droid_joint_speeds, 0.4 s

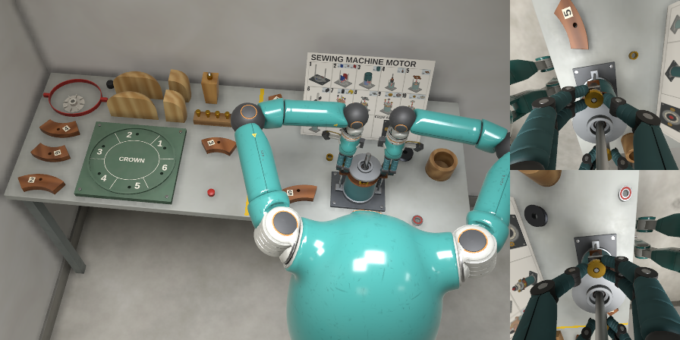R joints 99 49 -72 110 94 -89 -96, 417 -72 179, 0 0 -100, -100 2 0, 18, tips 0 -18 145, 12 17 146, -12 18 146. L joints 104 48 -78 110 -84 85 72, 415 57 178, 0 0 -100, 98 -20 0, 19, tips 0 19 145, 12 -17 147, -12 -18 146. Torso joints 460. Base. Camera -562 209 1668, 52 7 -85, 12 -99 -1

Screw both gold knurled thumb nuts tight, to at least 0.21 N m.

[0.07, 0.03, -0.06, 0.02, 0.04, 0.06, 2.01, 0.97, 0.000, -0.009, 0.003, 0.000, 0.007, 0.002, 0.000, 0.005, 0.002, -0.05, -0.01, 0.09, 0.02, -0.04, 0.06, -1.96, 0.97, 0.000, -0.001, 0.001, 0.000, -0.001, 0.000, 0.000, 0.000, 0.000, -0.004, 0.000, 0.000, 0.000]
